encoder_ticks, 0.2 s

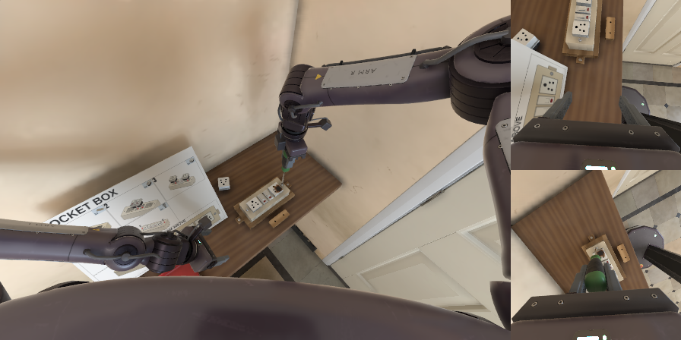R joints 103 9 -129 77 -56 20 -128, 543 -66 208, 0 0 -100, -95 -32 0, 29. L joints 58 67 -122 126 -3 -34 -119, 293 138 92, 32 -37 -87, -75 -66 0, 88. Torso joints 928. Base. Head 4 57. Camera 125 7 776, 55 4 -84, 7 -100 0
3217,2150,579,2927,1416,2272,587,29,2704,2805,658,3481,2019,1666,691,88,928,0,0,2048,2093,2692

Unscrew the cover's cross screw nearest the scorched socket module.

3224,2152,582,2935,1410,2274,590,0,2704,2806,658,3482,2020,1665,690,88,928,0,0,2048,2093,2692
